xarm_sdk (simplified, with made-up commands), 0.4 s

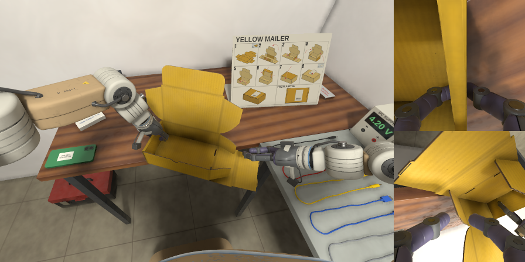R 366 -247 936, 60 55 -58, -40 83 38, 22, tips 0 -20 146, 0 19 147. L 521 49 888, 27 -16 -95, 47 88 -1, 2, tips 0 12 144, 0 -8 142. Base. Camera 94 -18 1411, 63 -12 -76, -19 -98 0
right.set_servo_cartesian([366.2, -247.0, 935.8, 147.2, 46.0, -179.0])
right.set_gripper_position(150)
right.move_thumb(0.0, -19.9, 146.5)
right.move_index(0.0, 19.0, 146.8)
left.set_servo_cartesian([521.0, 48.6, 888.4, -179.1, 18.1, 152.0])
left.set_gripper_position(16)
left.move_thumb(0.0, 11.5, 143.9)
left.move_index(0.0, -7.5, 142.0)
base.move(0.0, 0.0, 0.0)

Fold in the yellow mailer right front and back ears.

right.set_servo_cartesian([403.2, -244.1, 935.5, 153.7, 50.0, -157.8])
right.set_gripper_position(153)
right.move_thumb(0.0, -20.0, 146.5)
right.move_index(0.0, 19.7, 147.1)
left.set_servo_cartesian([524.9, 77.7, 886.9, -179.4, 18.3, 161.3])
left.set_gripper_position(0)
left.move_thumb(0.0, -15.6, 128.1)
left.move_index(0.0, 27.9, 118.6)
base.move(-0.2, 0.0, 0.0)
